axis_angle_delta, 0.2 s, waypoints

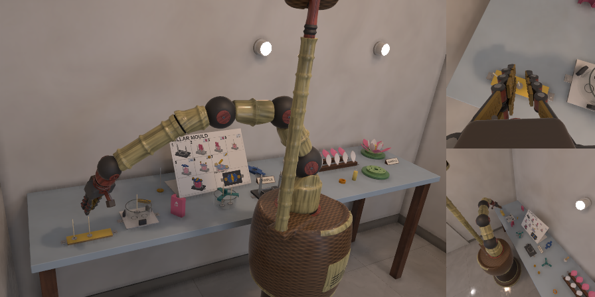R 572 609 140, 58 2 -82, 4 -100 1, 17. Base. Camera -644 1179 938, 64 -67 -38, -70 -71 7

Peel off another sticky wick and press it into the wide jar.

position: 0.0 0.5 -0.6; rotation: 0.58 -0.29 0.76 0.7
base: 0.0 0.0 0.0
